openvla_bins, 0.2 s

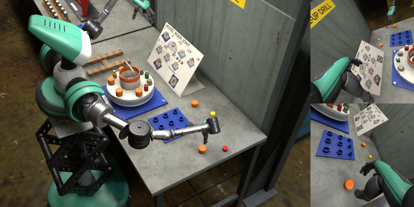R 249 167 1663, 0 73 68, 9 -68 73, 51, tips 15 14 124, 24 79 125, 6 79 125, -10 40 66, -21 39 60. L -72 -495 1953, 0 71 70, -94 -25 25, 96, tips 15 12 123, 23 -106 124, 7 -106 125, -10 -40 66, -22 -39 60. Base. Camera 2220, -1 -72 -70

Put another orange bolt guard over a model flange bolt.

128 147 146 128 128 128 136 128 128 128 128 128 128 128 128 128 128 128 128 128 128 128 128 128 128 128 128 128 255 128 128 128 128 128 128 128 128 128 128 128 128 128 128 128 128 128 128
